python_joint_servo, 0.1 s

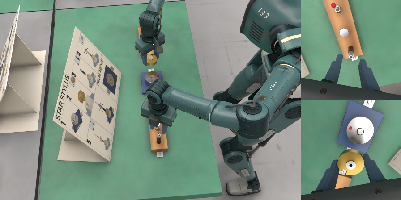R joints 97 17 -110 84 -81 74 -60, 493 -51 86, 0 -1 -100, 83 56 -1, 49. L joints 104 54 -114 95 -82 77 99, 487 301 115, 0 0 -100, -87 49 0, 34. Torso joints 423. Base. Camera 536 1061 1310, -2 -59 -80, -100 6 -2
right.servo_j([1.691, 0.293, -1.914, 1.459, -1.414, 1.288, -1.042])
right.gripper.move(0.049)
left.servo_j([1.814, 0.936, -1.984, 1.650, -1.439, 1.342, 1.727])
left.gripper.move(0.034)
torso.move(0.423)
base.move(0.000, 0.000, 0.000)

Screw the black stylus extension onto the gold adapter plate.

right.servo_j([1.680, 0.162, -1.899, 1.360, -1.386, 1.293, -0.879])
right.gripper.move(0.039)
left.servo_j([1.813, 0.935, -1.985, 1.650, -1.439, 1.342, 1.740])
